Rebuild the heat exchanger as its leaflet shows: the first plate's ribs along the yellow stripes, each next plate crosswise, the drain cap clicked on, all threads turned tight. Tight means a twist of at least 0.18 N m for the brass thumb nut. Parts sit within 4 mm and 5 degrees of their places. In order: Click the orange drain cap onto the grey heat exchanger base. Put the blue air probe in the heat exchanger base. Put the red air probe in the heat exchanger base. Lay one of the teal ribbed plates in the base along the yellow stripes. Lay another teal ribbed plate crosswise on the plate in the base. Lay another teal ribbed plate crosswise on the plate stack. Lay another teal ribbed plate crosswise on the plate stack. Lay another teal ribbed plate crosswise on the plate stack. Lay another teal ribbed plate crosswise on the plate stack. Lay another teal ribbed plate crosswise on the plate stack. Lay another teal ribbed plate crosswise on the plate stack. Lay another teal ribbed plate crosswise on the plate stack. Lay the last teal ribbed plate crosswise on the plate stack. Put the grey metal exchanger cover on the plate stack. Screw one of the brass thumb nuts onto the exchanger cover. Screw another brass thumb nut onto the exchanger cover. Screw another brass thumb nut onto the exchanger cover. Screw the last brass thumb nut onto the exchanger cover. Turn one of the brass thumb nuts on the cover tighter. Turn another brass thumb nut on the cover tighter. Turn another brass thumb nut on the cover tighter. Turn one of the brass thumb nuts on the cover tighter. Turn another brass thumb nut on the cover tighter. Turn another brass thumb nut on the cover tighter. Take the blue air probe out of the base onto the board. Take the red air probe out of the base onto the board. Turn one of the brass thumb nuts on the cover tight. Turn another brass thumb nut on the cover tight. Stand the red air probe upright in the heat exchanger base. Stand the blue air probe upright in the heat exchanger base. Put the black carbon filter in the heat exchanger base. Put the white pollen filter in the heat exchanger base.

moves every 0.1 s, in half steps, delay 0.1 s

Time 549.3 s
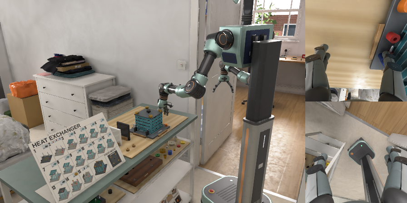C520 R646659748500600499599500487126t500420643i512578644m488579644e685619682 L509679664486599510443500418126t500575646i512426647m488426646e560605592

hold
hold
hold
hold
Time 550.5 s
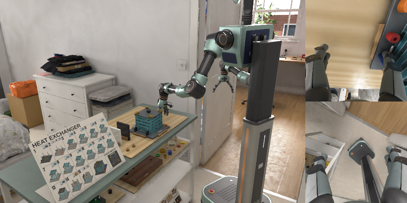C520 R646659748500600499599500487126t500420643i512578644m488579644e685619682 L509679664486599510443500418126t500575646i512426647m488426646e560605592

hold
hold
hold
hold
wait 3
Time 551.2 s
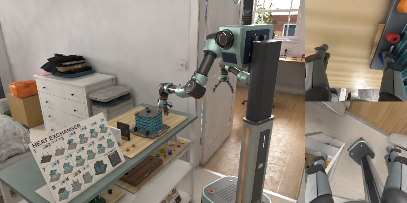C520 R646659748500600499599500487126t500420643i512578644m488579644e685619682 L509679664486599510443500418126t500575646i512426647m488426646e560605592

hold
hold
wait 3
L510490502498500500500t500492500i500509500m500509500
L518480504498500498500t500488500i500512500m500513500
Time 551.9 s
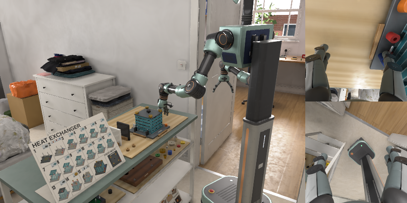C520 R646659748500600499599500487126t500420643i512578644m488579644e685619682 L509678664486599510443500418126t500575646i512426647m488427646e560605592

L519466508495500493500i500511500m500512500
L513456507492498490500t500491499i500511499m500511499
L503452507492488488500t500493500i500511500m500512500
L497452505495476487500t500494500i500511500m500512500
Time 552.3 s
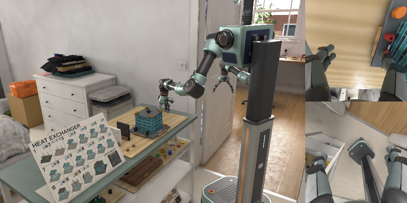C520 R646659748500600499599500487126t500420643i512578644m488579644e685619682 L512671665491599506444500417101t500561646i512442647m488443646e558605593

L488460499494454489500t500494500i500512500m500513500
L479468491492434492500t500493499i500512500m500512500
L471476483493420496500t500492499i500512500m500512500
L466484478495416503500t500492500i500512500m500512500
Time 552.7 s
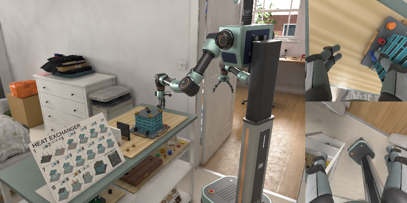C520 R646659748500600499599500487126t500420643i512578644m488579644e685619682 L509663665498600499480499402079t500553646i512456647m488458646e551602597

L465492474497414505500t500491500i500512500m500512500
L467498472498412508500t500490500i500512500m500510500
L470506471498412510500t500491500i500505500m500505500
L475510472498420510500t500488500i500505500m500503500
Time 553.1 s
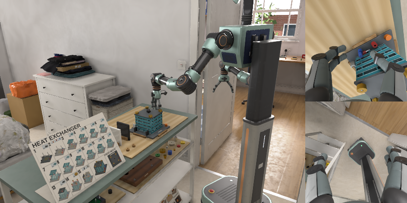C520 R646659748500600499599500487126t500420643i512578644m488579644e685619682 L501663659496600495545497411055t500542645i512470647m488471647e547599596

L480512477498430508500t500488500
L486514480501442506500t500498499i500504499m500504499
L493512486501468504500t500492498i500509498m500509498
L498508489t500498500i500502500m500501500
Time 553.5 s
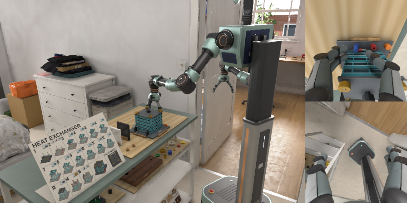C520 R646659748500600499599500487126t500420643i512578644m488579644e685619682 L496666654494599492581500441042t500532645i512474646m488474646e546598596

L501504496t500491499i500504499m500503499
Lt500499501i500496501m500496501
hold
hold
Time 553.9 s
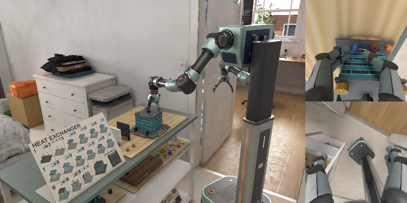C520 R646659748500600499599500487126t500420643i512578644m488579644e685619682 L495667653494599491582500443033t500526645i512476646m488476646e546598595

hold
hold
hold
hold
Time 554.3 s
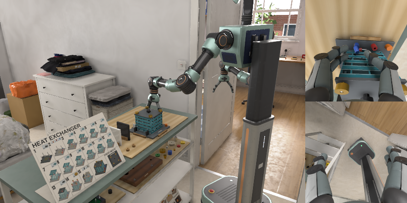C520 R646659748500600499599500487126t500420643i512578644m488579644e685619682 L495667653494599491582500442037t500528645i512474647m488474646e546598595

L504514501
L503530503
L502534500
L500528498
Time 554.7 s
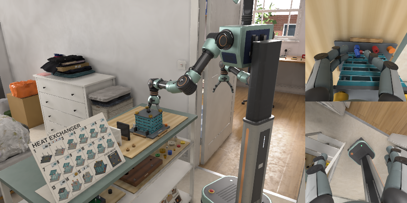C520 R646659748500600499599500487126t500420643i512578644m488579644e685619682 L496672654494599491582500442037t500528645i512474647m488474646e548600597

L500516498
hold
hold
hold
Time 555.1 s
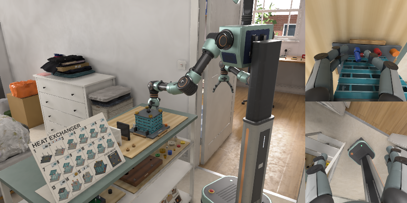C520 R646659748500600499599500487126t500420643i512578644m488579644e685619682 L495675654494599491582500442037t500528645i512474647m488474646e549601599

Lt500497500i500503500m500503500
Lt500489500i500512500m500511500
Lt500488500i500512500m500512500
Lt500488500i500512500m500512500
Lt500497499i500502499m500502499
